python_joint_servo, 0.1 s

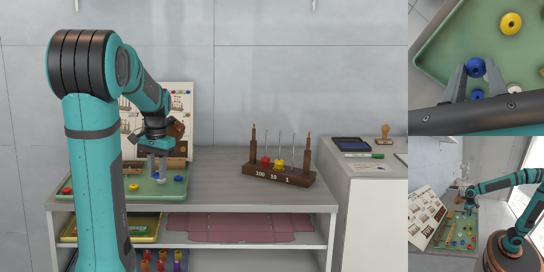R joints -10 -8 123 0 65 25, 532 86 58, 0 0 -100, 26 96 0, 28. Camera -658 -412 599, 91 27 -31, 28 -96 0
arm.servo_j([-0.178, -0.140, 2.150, 0.004, 1.133, 0.443])
arm.gripper.move(0.028)

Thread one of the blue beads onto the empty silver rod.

arm.servo_j([-0.075, -0.132, 2.063, 0.001, 1.213, 0.341])
arm.gripper.move(0.000)
